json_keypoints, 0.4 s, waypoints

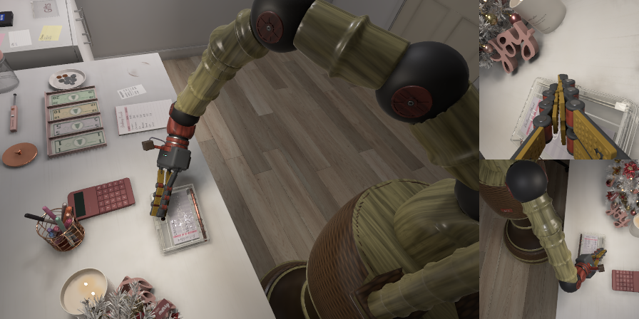R 393 495 56, -67 48 -57, 73 34 -59, 0. Camera 9 512 767, 53 -33 -78, -40 -91 11
{"arm": {"points": [473.7, 438.2, 123.8, 385.6, 492.0, 61.8, 400.2, 498.8, 50.0]}}

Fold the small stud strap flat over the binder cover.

{"arm": {"points": [489.2, 410.5, 203.2, 389.1, 459.9, 149.9, 434.9, 482.3, 118.3]}}
